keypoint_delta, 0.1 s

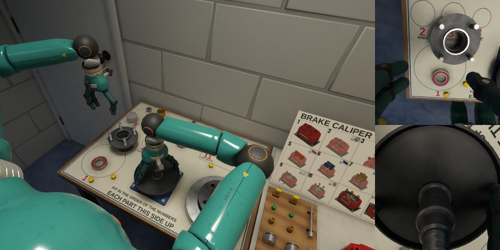R -86 651 446, -2 100 -3, -91 -3 -41, 126, tips 0 -76 142, 12 70 150, -12 69 150. L -296 497 625, 0 100 0, 91 0 -42, 70, tips 0 44 145, 12 -43 147, -12 -43 147. Base. Camera 710, 3 67 74, 100 -5 0

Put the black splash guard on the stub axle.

R500498500t500468479i500518482m500519482 L500501500504500497496500501t500501501i500500500m500500500 B500500500
